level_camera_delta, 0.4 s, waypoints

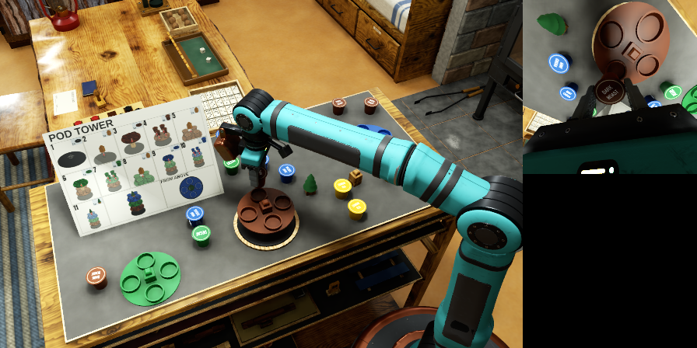R -32 946 839, 0 100 1, -32 1 -95, 50. Camera 1097, -2 75 66, 100 2 0

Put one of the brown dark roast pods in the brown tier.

R500510484499503500498
